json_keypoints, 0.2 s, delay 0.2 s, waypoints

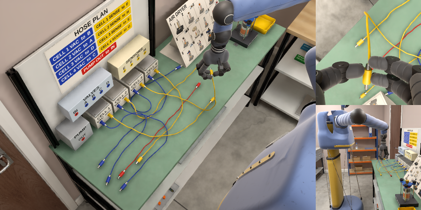R 577 -372 194, 1 -1 -100, 66 75 0, 7, tips 0 -18 158, 15 9 160, -15 14 160. Base. Camera 115 464 1319, 39 -40 -83, -72 -70 0
{"arm": {"points": [576.1, -371.6, 314.1, 568.3, -382.5, 194.0, 586.0, -362.2, 194.1], "thumb": [0.0, -17.8, 158.4], "index": [15.2, 9.0, 160.2], "middle": [-15.2, 14.3, 159.8]}, "base": [0.0, 0.0, 0.000]}

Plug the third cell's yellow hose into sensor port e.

{"arm": {"points": [677.1, -231.6, 334.1, 675.5, -241.8, 214.1, 679.9, -222.3, 214.0], "thumb": [0.0, -11.8, 155.3], "index": [15.2, 4.8, 158.0], "middle": [-15.2, 9.3, 157.7]}, "base": [0.1, 0.0, 0.000]}
